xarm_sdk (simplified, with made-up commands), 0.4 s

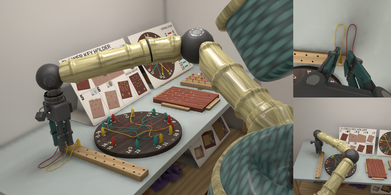R 823 -168 64, -1 -1 -100, 98 -18 -1, 23. Camera -7 452 618, 55 -74 -39, -82 -57 -6
arm.set_servo_cartesian([822.9, -167.8, 63.7, -179.4, 0.6, 79.4])
arm.set_gripper_position(174)

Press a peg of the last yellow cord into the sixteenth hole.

arm.set_servo_cartesian([822.2, -168.3, 47.4, -179.5, 0.5, 79.3])
